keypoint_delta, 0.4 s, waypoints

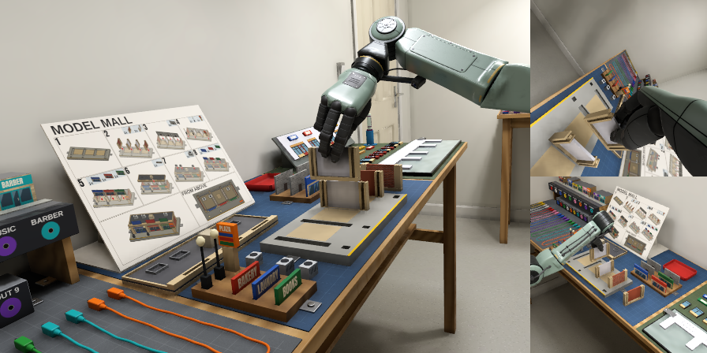R 126 130 789, -38 91 19, -53 -4 -85, 0, tips 19 47 149, 31 67 150, 8 66 150, -13 51 67. Base. Camera 281, -2 21 98, 99 10 0

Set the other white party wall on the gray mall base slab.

R470551453496500492501500500t502514495i499494498m499493497r500499501 B500500500
